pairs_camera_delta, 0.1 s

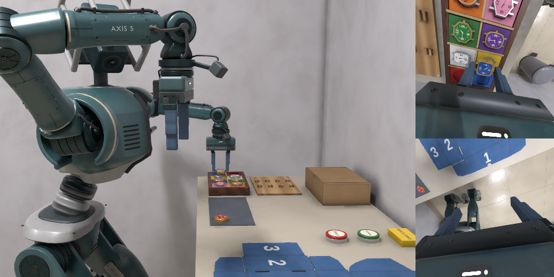R -58 -1 834, 1 99 16, -12 16 -98, 110. L 50 115 1655, 0 99 16, -100 0 -2, 41. Base. Camera 1246, -1 -99 -16

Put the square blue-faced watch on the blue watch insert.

L: position x=-5 y=-4 z=+42 rotation rx=+0.2 ry=+0.0 rz=+0.0 grip=-6
